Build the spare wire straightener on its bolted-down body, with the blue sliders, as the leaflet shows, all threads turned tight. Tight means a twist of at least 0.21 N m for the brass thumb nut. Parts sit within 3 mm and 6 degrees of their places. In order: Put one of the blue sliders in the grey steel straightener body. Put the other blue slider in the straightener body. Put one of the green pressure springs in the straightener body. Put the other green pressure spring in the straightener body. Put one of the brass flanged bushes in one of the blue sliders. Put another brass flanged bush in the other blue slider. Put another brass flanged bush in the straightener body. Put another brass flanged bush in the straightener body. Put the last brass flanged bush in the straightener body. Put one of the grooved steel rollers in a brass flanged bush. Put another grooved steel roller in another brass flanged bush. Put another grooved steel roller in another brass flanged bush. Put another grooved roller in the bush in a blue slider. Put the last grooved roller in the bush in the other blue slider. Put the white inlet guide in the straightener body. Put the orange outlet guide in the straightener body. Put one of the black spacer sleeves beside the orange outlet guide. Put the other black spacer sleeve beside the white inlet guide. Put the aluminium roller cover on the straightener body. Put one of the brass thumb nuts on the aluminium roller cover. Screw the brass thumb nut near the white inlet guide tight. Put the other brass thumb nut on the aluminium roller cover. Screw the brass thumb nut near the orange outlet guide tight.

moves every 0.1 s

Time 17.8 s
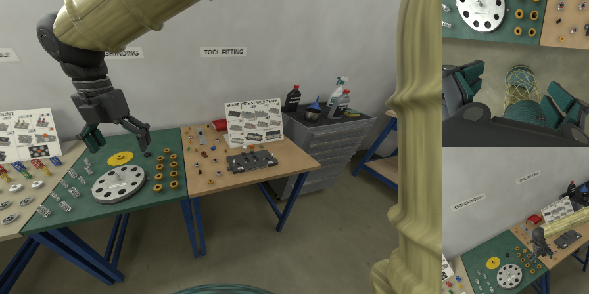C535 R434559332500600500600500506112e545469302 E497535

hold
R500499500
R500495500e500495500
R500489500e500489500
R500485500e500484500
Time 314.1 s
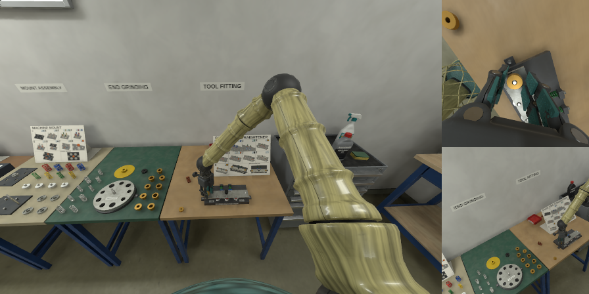C535 R479689393500600500555500584037e548535371 E483536

R500500499500449500500
R500500499500449500500e519514504
R500500500500450500500
R500500500500450500500e516514504
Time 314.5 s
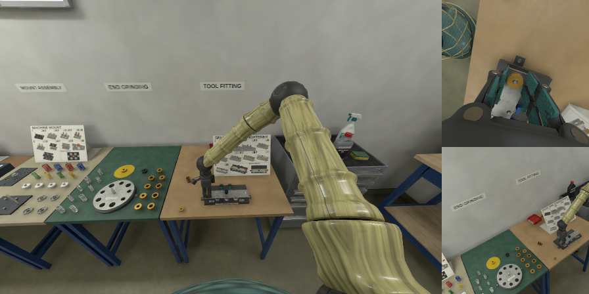C535 R479689393501600500490500599037e556541373 E483536

R499500500500449500500
R500501499500449500500e513513503
R500500500500449500500
R500499500500449500500e512509501
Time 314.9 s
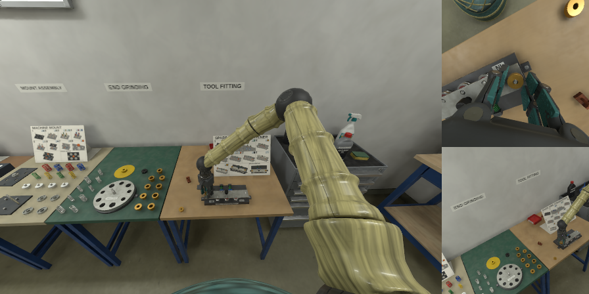C535 R479689393501600500417500555037e562546374 E483536

R500500500500450500500
R499500499500450500500e509511502
R499499500500449500500
R500500500499451500500e508508501
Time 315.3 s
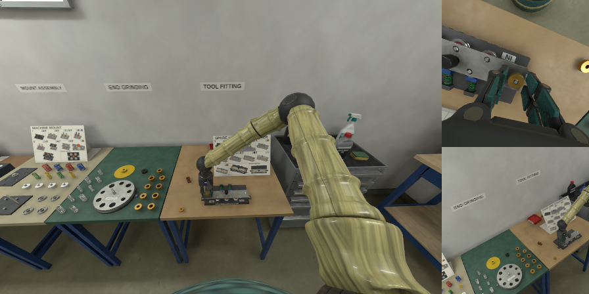C535 R479689393500600500402500481037e566550375 E483536

R500500499500458500500
R500500500500470500485
R500499500500495500500e503501500
R500500500500520500500
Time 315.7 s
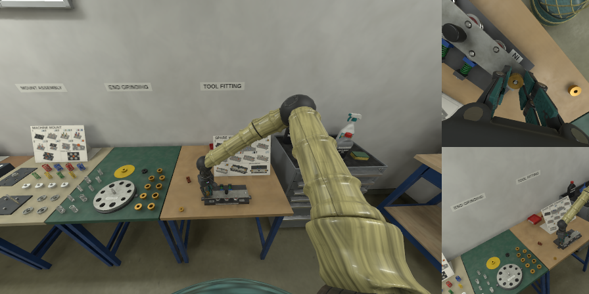C535 R479689393500600500410500456027e568552375 E483536

R501500500500537500500e497494499
R501500500500547500500e495493499
R500500500500551500494e493493499
R500500500500552500500
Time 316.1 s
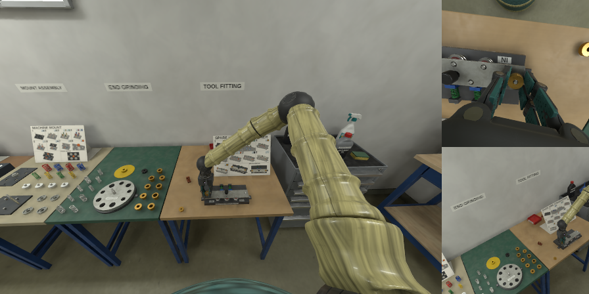C535 R479689393500600500401500515027e566549375 E483536

R500500500500552500500e490492499
R500500500500552500500
R500500500500551500500e489490498
R500500500500550499500e488490498
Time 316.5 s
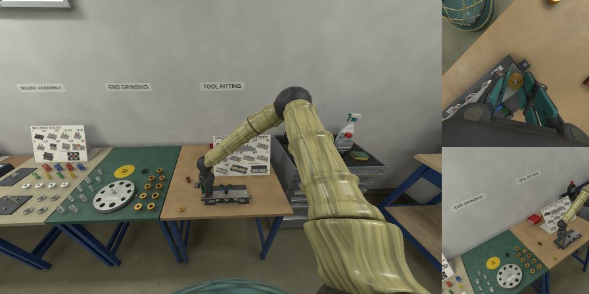C535 R479689393500600500449500586027e561545374 E483536

R500500500500550499500
R500500500500550500500e485488497
R500500500500550500500e486489497
R500500501500551500500e483487496
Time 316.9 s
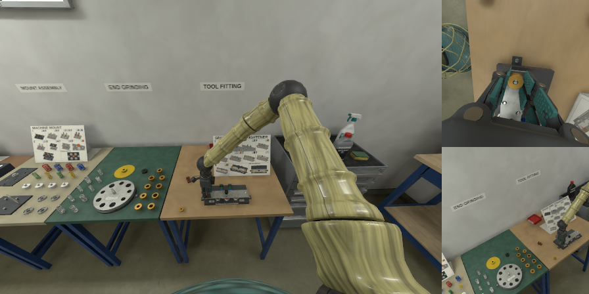C535 R479689393500600500513500599027e555540373 E483536

R499500501500551499500e480487496
R499500501500550499500
R499500501501550500500e477485494
R500500501501551500500
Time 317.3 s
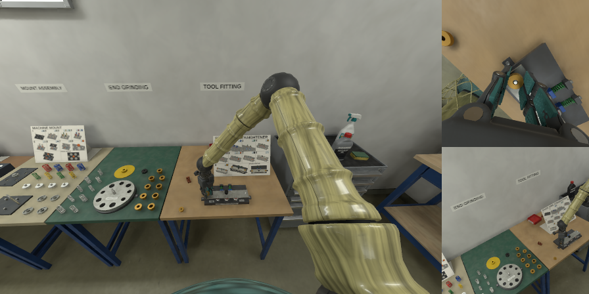C535 R479689393500600500584500554027e547534371 E483536

R500500501500551500500
R500500501500549499500e471485491
R500500501500542499500
R500500501501532499500
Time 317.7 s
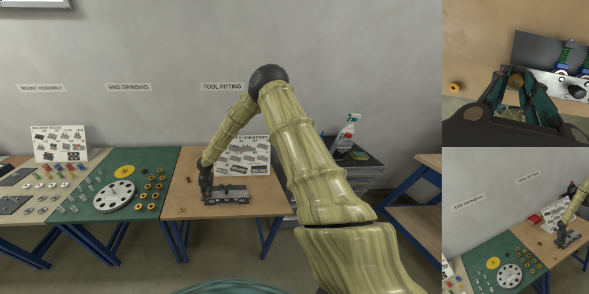C535 R479689393500600500599500489027e536528368 E483536

R500500501501518499500e486495495
hold
hold
R500500501500500500500
